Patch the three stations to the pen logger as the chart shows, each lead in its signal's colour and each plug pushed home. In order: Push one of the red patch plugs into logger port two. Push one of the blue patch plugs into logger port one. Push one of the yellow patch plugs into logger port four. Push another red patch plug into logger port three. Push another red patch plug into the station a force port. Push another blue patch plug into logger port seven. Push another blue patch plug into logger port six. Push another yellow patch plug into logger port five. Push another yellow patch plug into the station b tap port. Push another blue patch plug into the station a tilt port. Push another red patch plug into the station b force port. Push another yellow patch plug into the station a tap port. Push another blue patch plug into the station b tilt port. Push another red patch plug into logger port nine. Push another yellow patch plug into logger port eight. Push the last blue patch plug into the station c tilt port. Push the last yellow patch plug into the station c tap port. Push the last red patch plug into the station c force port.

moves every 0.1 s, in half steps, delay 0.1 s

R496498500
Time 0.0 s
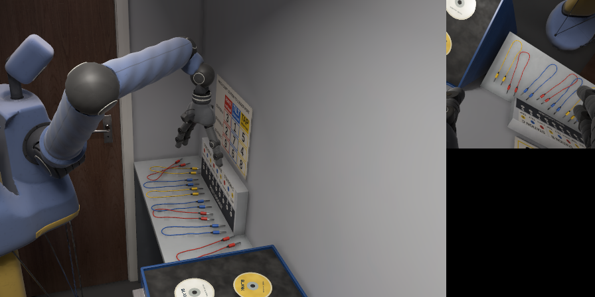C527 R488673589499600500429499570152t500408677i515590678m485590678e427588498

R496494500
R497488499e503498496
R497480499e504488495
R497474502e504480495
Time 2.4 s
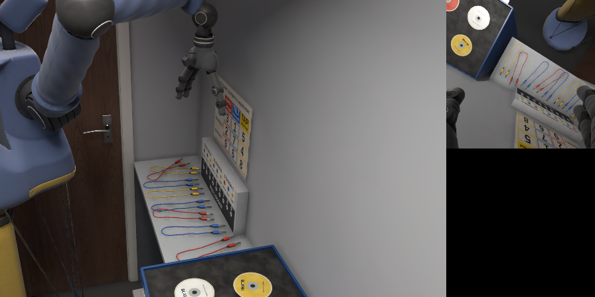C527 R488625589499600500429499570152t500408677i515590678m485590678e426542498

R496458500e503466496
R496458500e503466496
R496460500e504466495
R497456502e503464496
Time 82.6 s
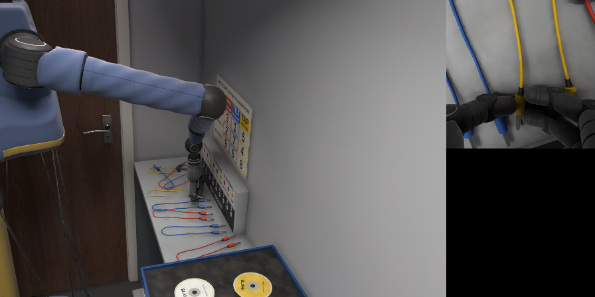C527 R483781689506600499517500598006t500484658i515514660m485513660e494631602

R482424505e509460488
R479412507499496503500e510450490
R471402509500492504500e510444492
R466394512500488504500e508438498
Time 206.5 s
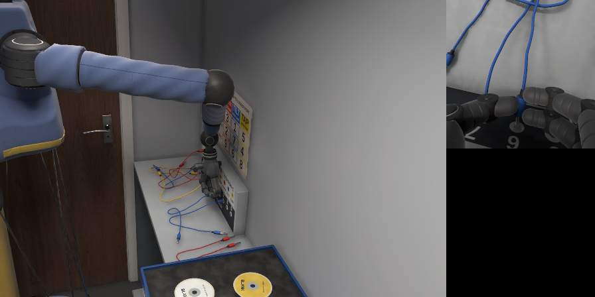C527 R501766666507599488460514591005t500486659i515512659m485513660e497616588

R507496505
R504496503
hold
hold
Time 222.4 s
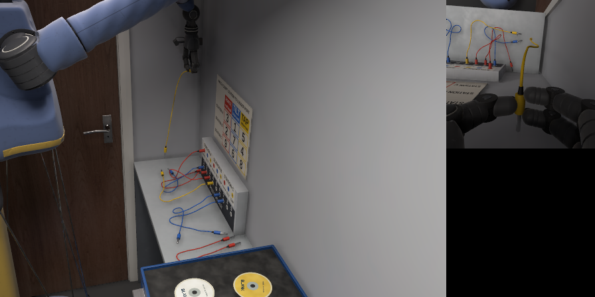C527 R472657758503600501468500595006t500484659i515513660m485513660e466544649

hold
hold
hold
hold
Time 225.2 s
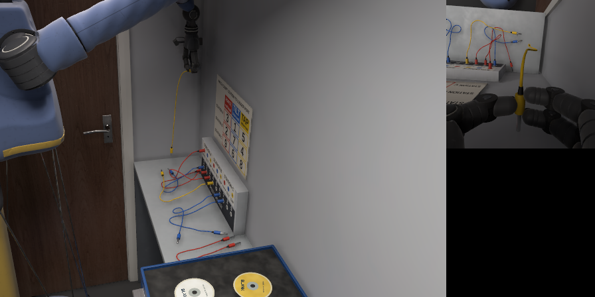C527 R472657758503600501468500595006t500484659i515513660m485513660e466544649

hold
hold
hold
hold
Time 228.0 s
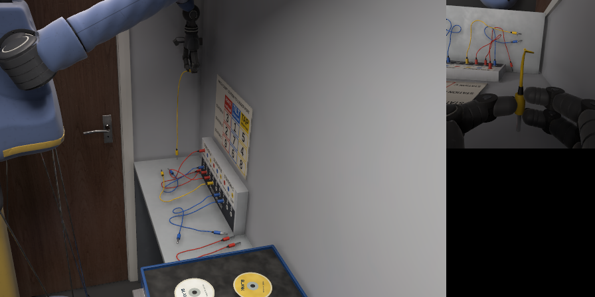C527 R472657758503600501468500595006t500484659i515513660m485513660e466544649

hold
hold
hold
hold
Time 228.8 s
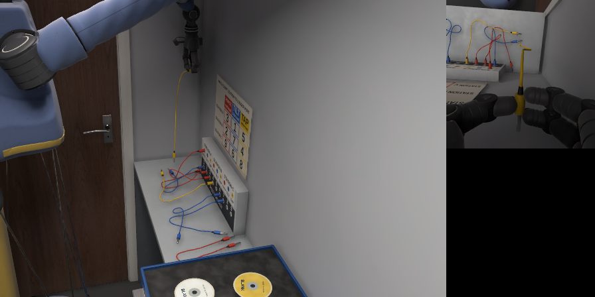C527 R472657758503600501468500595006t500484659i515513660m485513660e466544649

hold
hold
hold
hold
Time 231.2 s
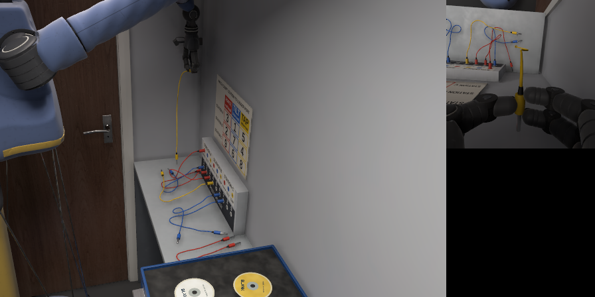C527 R472657758503600501468500595006t500484659i515513660m485513660e466544649

hold
hold
hold
hold
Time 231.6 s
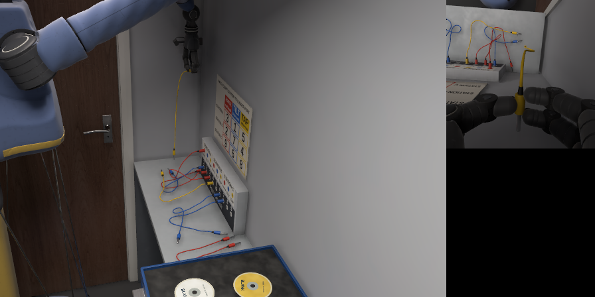C527 R472657758503600501468500595006t500484659i515513660m485513660e466544649

hold
hold
hold
hold
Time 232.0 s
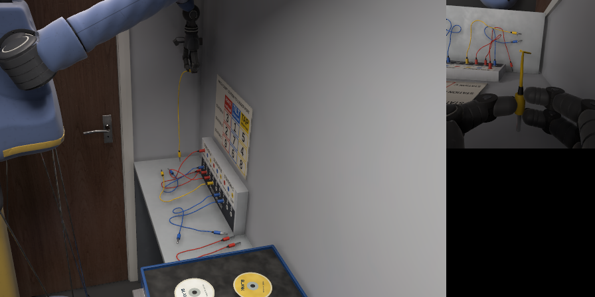C527 R472657758503600501468500595006t500484659i515513660m485513660e466544649

hold
hold
hold
hold
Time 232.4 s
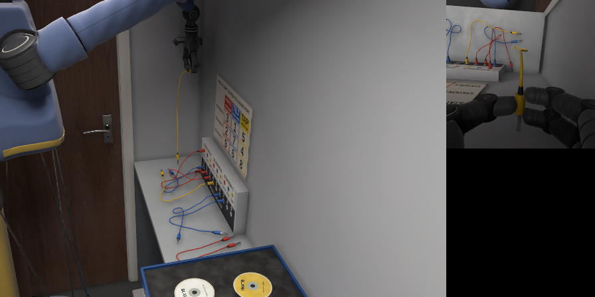C527 R472657758503600501468500595006t500484659i515513660m485513660e466544649

hold
hold
hold
hold
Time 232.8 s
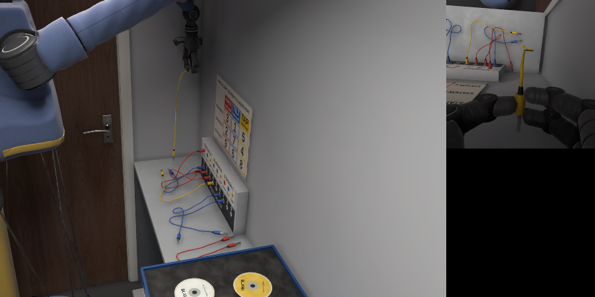C527 R472657758503600501468500595006t500484659i515513660m485513660e466544649

hold
hold
hold
hold
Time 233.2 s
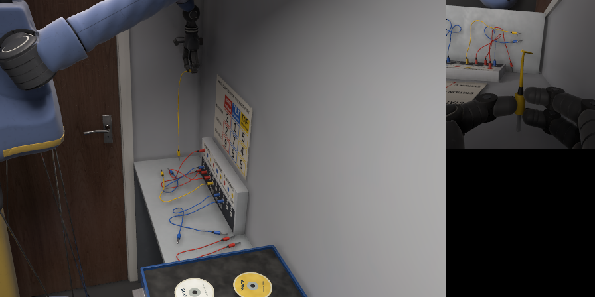C527 R472657758503600501468500595006t500484659i515513660m485513660e466544649

hold
hold
hold
hold
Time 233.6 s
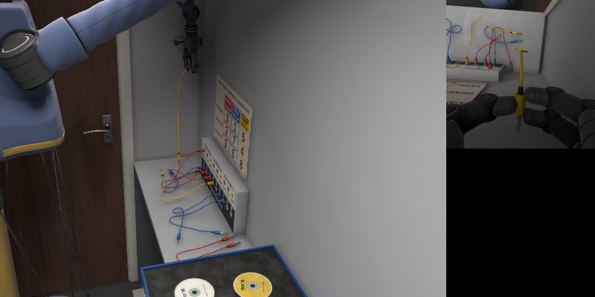C527 R472657758503600501468500595006t500484659i515513659m485513660e466544649

hold
hold
hold
hold
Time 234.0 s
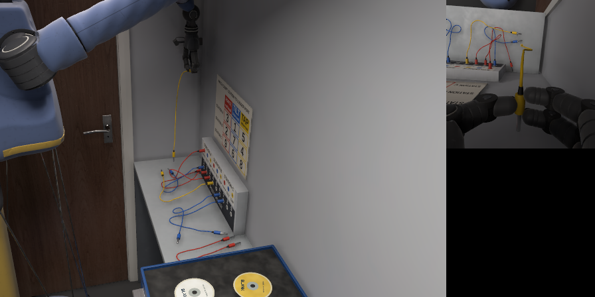C527 R472657758503600501468500595006t500484659i515513659m485513660e466544649

hold
hold
hold
hold
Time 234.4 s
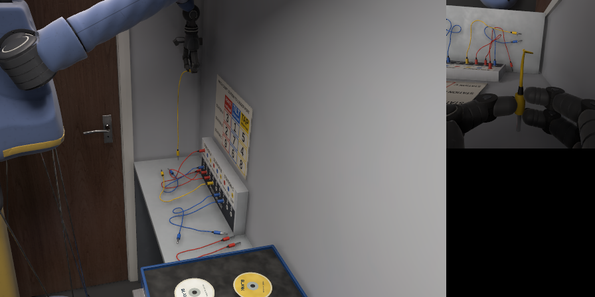C527 R472657758503600501468500595006t500484659i515513660m485513660e466544649

hold
hold
hold
hold
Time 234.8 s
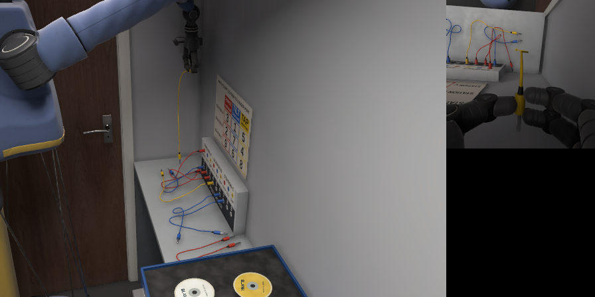C527 R472657758503600501468500595006t500484659i515513659m485513660e466544649

hold
hold
hold
hold
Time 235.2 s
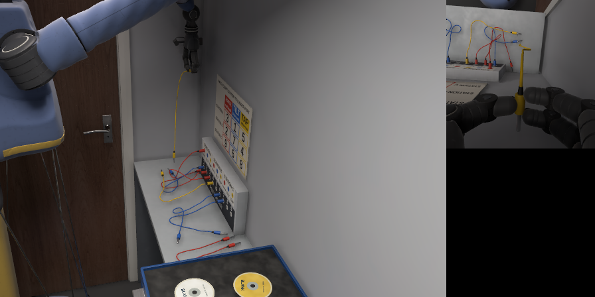C527 R472657758503600501468500595006t500484659i515513659m485513660e466544649

hold
hold
hold
hold
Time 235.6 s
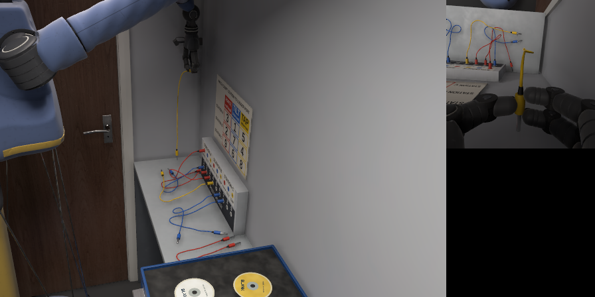C527 R472657758503600501468500595006t500484659i515513659m485513660e466544649

hold
hold
hold
hold
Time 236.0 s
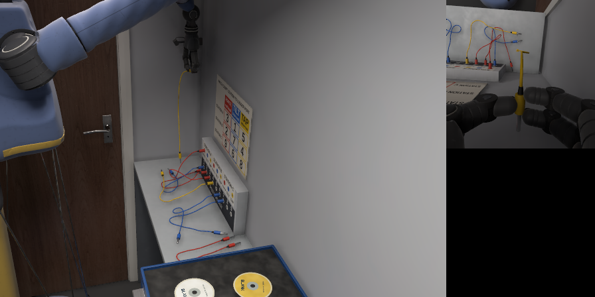C527 R472657758503600501468500595006t500484659i515513659m485513660e466544649

hold
hold
hold
hold
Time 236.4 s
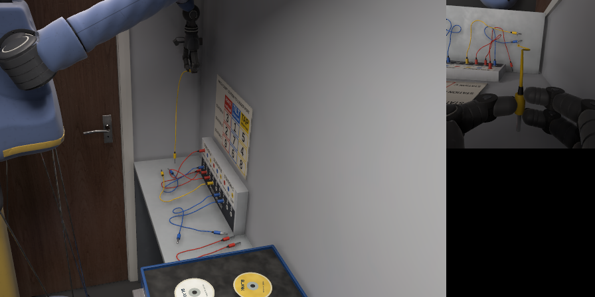C527 R472657758503600501468500595006t500484659i515513659m485513660e466544649

hold
hold
hold
hold
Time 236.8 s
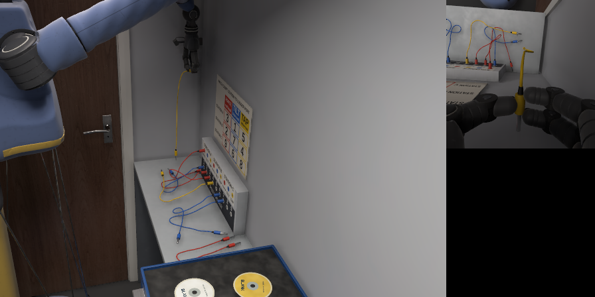C527 R472657758503600501468500595006t500484659i515513659m485513660e466544649

hold
hold
hold
hold
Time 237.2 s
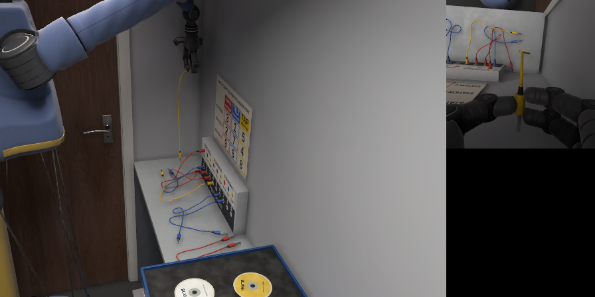C527 R472657758503600501468500595006t500484659i515513659m485513660e466544649

hold
hold
hold
hold
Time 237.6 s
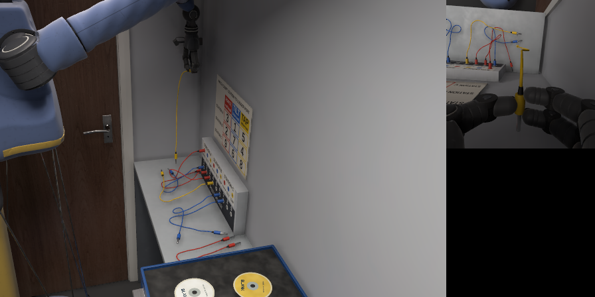C527 R472657758503600501468500595006t500484659i515513659m485513660e466544649

hold
hold
hold
hold
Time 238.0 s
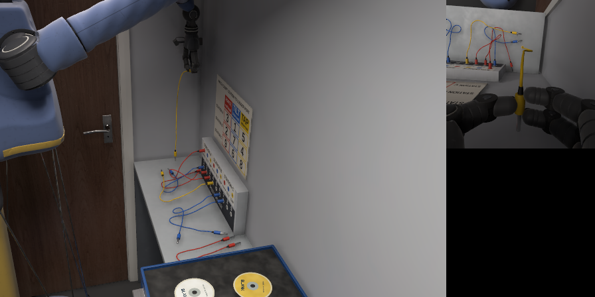C527 R472657758503600501468500595006t500484659i515513659m485513660e466544649

hold
hold
hold
hold
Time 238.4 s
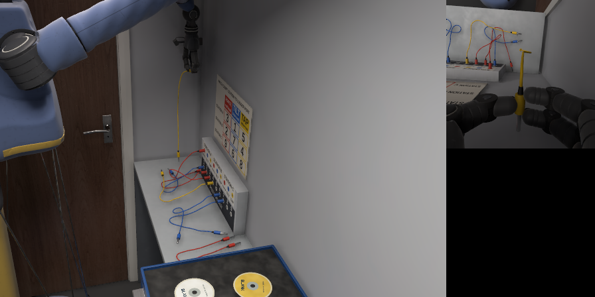C527 R472657758503600501468500595006t500484659i515513659m485513660e466544649

hold
hold
hold
hold
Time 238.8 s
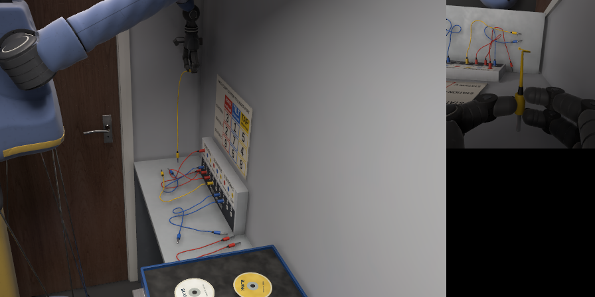C527 R472657758503600501468500595006t500484659i515513659m485513660e466544649

hold
hold
hold
hold
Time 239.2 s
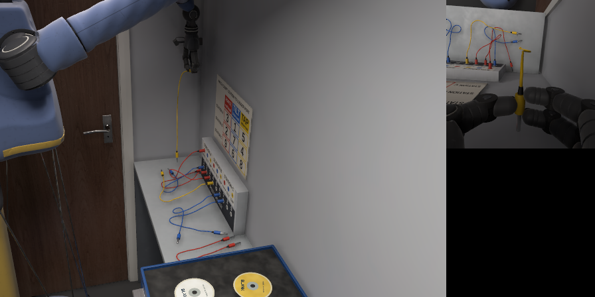C527 R472657758503600501468500595006t500484659i515513659m485513660e466544649

R502470474
R508438448498500501500
R513408436499500503500e504448441
R511398437e493438442
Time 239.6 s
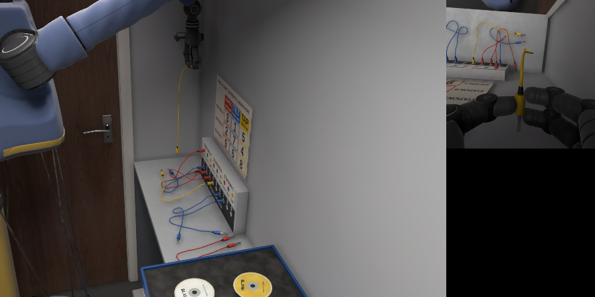C527 R474646749503600501468500595006t500484659i515513659m485513660e468536639

R510406440499500503500e480428447
R512428439497500504500e483438448
R516462418496500505500e507468430
R526492390e539504401
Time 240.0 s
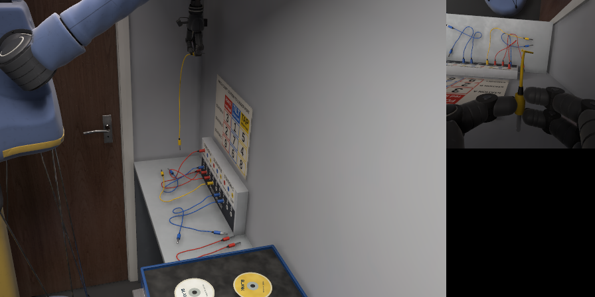C527 R478631730501600500468500595006t500484659i515513659m485513660e466523623

R534526360498500505500e558528377
R538550342497500506500e554534367
R537562340497502506500e545538367
R530578356497500506500e540548382
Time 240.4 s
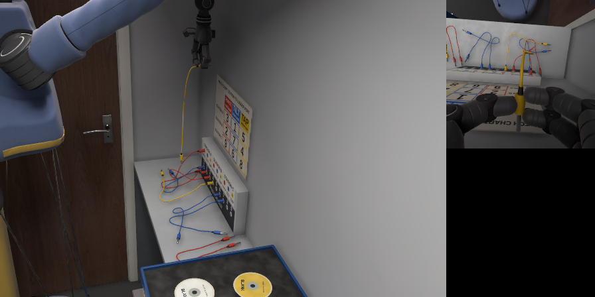C527 R487641700498600500469499595006t500484659i515513659m485513660e477529592

R523586376496500505500e534554401
R523572384496500505500e526546406
R525546383496500505500e515534398
R525518381497500504500e501522394
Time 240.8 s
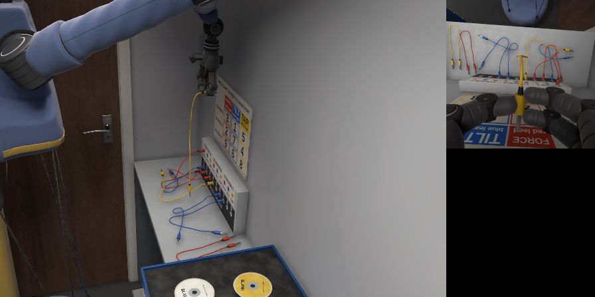C527 R493656672494600498468500595006t500484659i515513659m485513660e483538569

R525504376497500504500e491516393
R527496375497500504500e487514398
R526496378496500505500e482514402
R526496383e479514409
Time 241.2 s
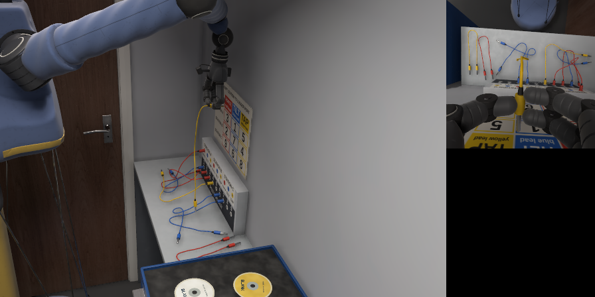C527 R500657644491600498468499595006t500484659i515513659m485513660e479541544

R525498388495500503500e479518413
R519498407e483516432
R515504428497500502500e486516450
R518522417497500504500e487526443
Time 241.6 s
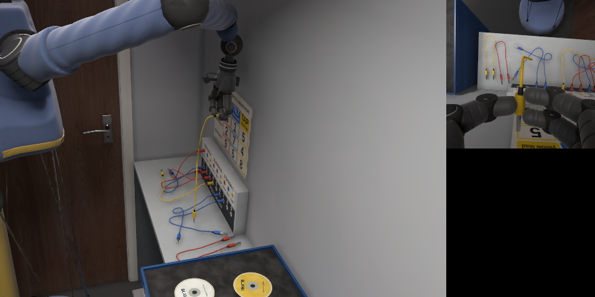C527 R505658623489599497468500595006t500484659i515513659m485513660e475544528

R521540402e485536435
R512550431
R499554482
R490558524498500497500
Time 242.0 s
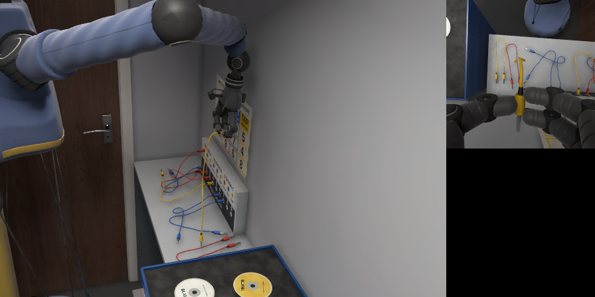C527 R508669609487599497468499595006t500484659i515513659m485513660e473552518

R482564546
R477564561500500496500e532526546
R473564567e533522555
R472564568503500496500e533526555
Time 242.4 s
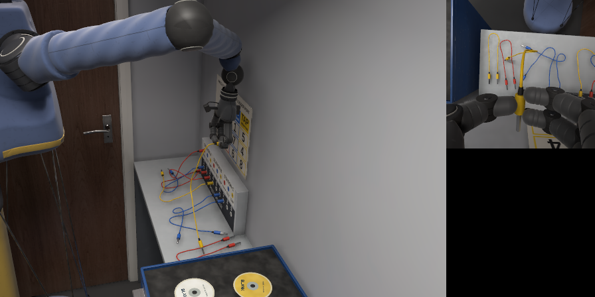C527 R504684621489599495469501595006t500484659i515513659m485513660e480556530

R472566568503500496500e534534557
R472570568504500495500e533538559
R469576572504500495500e533542564
R470578574503500494500e533546571
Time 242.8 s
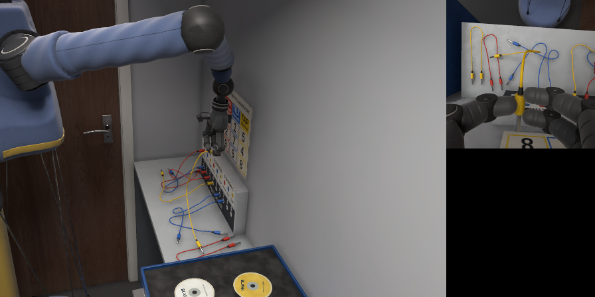C527 R499700636491600496468501595006t500484659i515513659m485513660e488563545

R469578576e532550574
R469578576504500495500e528552576
R470586578503500494500e527560581
R464616593505500493500e527582606
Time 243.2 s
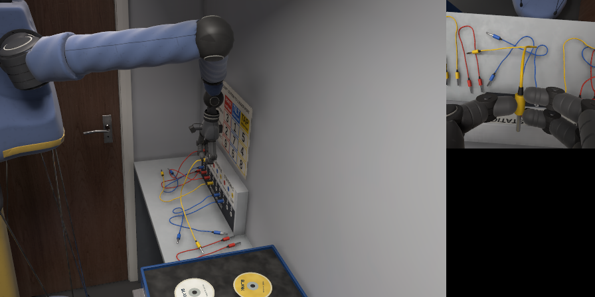C527 R492719653495600497468501595006t500484659i515513659m485513660e495573564

R463646607505498493500e525606623
R475640587503498494500e516606603
R489616554e506592570
R501592531504502495500
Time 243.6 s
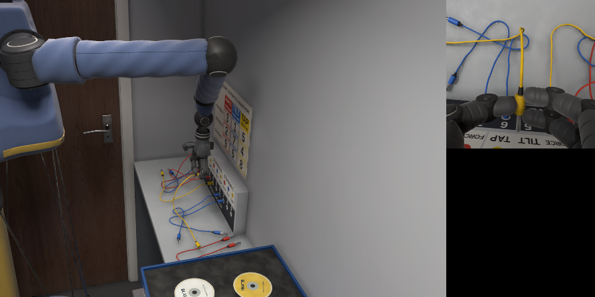C527 R488751672498600498468501595006t500484659i515513659m485513660e498594588

R506584519e500584521
R511570512e499582503
R515552510e498578488
R513528507e498560483
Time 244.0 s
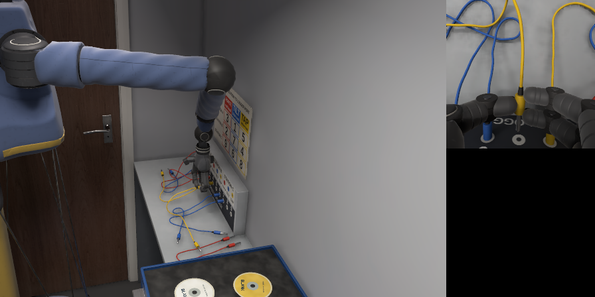C527 R490766675498600499468500595006t500484659i515513659m485513660e498611590

R507506505e498532485
Re500514491
R497498499
hold
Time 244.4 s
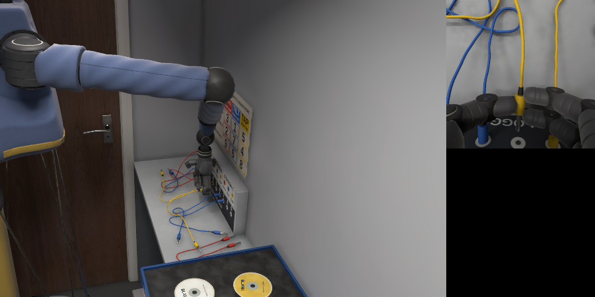C527 R491766675499600499468500595006t500484659i515513659m485513660e498615588

hold
hold
R507498505500498496500
R516498509501498493500
R517498511502500495500
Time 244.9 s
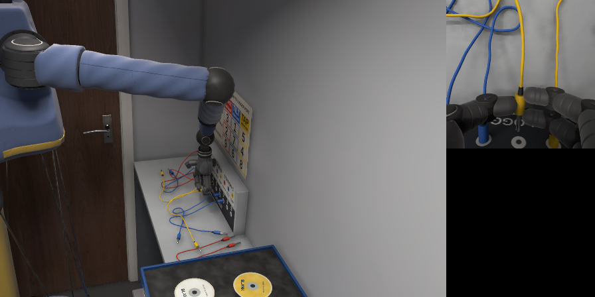C527 R493766676502600500468501595006t500484659i515513659m485513660e498615589

R516498507
R515496506
R516496507502500499500
R513498507501500497500
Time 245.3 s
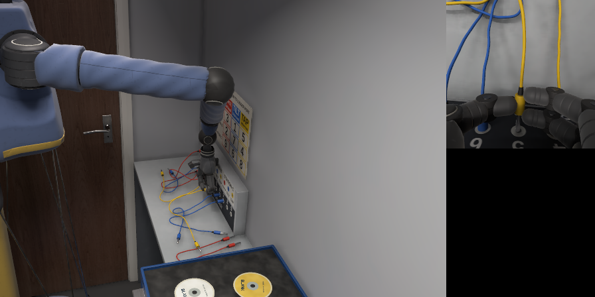C527 R497766677502600501468500595006t500484659i515512659m485513660e498615589

R509500504500500496500
R507500505502500495500
R507498505502500495500
hold
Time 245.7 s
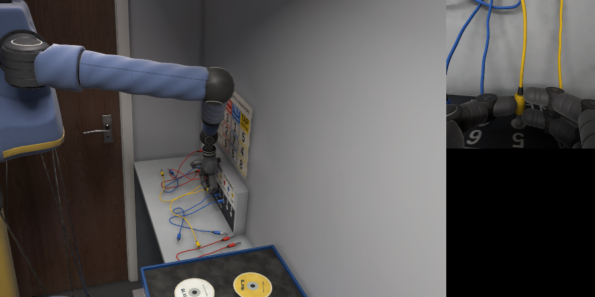C527 R498766678505600502468500595006t500484659i515512659m485513660e498615589

R506500503
R504500503
hold
hold
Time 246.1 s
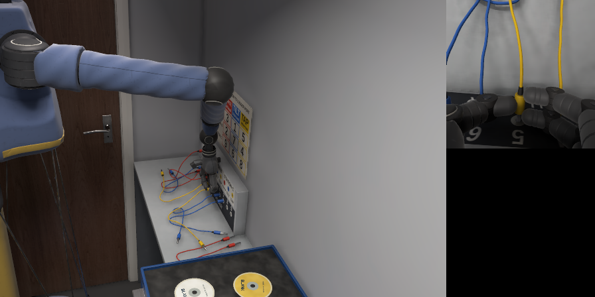C527 R499766678506600502468500595006t500484659i515512659m485512660e498615589

hold
hold
Rt500506497i500494497m500496499
Rt500502499i500498499m500499500
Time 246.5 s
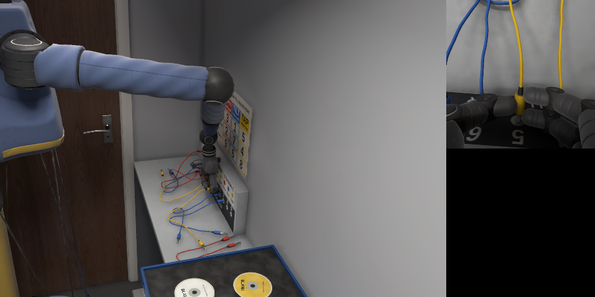C527 R499766678506600502468500595006t500484659i515512659m485512660e498615589

Rt500499500i500501500m500501500
Rt500498500i500502500m500503500
Rt500496500i500503500m500504500
Rt500495500i500504500m500505500
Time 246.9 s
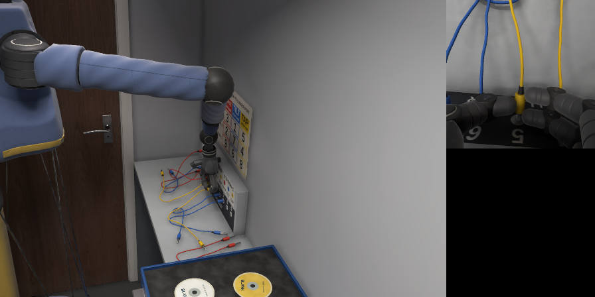C527 R500766679506600502468500595009t500483658i515515659m485513660e498615589

Rt500494500i500504500m500507500
Rt500494501m500508501
Rm500509502
Rt500495502m500509503
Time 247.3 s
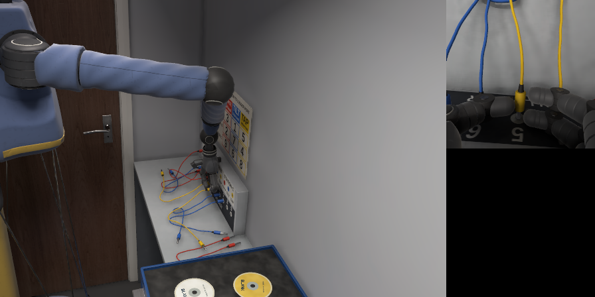C527 R500766679506600502468500595015t500480657i515519659m485516658e498615589

R495502498t500495502i500501501
R484504495
R472504490t500496502m500505502
R468504488499502498500m500503502
